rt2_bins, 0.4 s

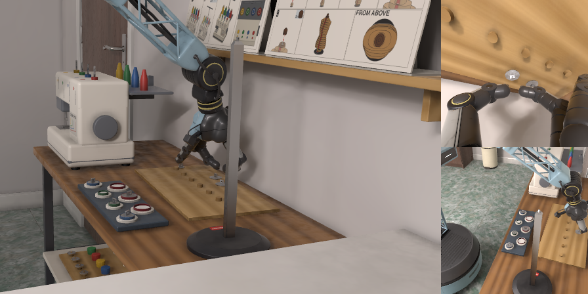R 977 108 48, 27 24 -93, -50 86 8, 15, tips 0 -20 158, 30 123 159, 0 18 159, -30 124 157. Camera 507 -1286 418, 31 93 -21, 95 -31 4

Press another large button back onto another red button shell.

0 128 128 111 127 138 128 230 128 128 128 128 128 128 128 128 128 128 128 128
